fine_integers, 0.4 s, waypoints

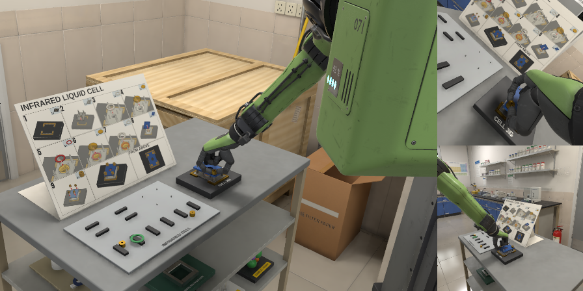R 182 -647 47, 0 0 -100, 87 -50 0, 1, tips 13 35 107, 24 57 108, 7 44 69, -10 42 62. Base. Camera 320 457 658, -12 -90 -42, -99 10 7
18158,-64678,4674,27188,15692,-40,99,1290,3488,10650,2370,5729,10818,658,4444,6939,-985,4177,6182,0,0,0

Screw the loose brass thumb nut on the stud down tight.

18109,-64696,4616,27205,15692,-52,4,2028,3960,10347,1970,5229,10518,658,4444,6865,-981,4174,6101,3,0,-11
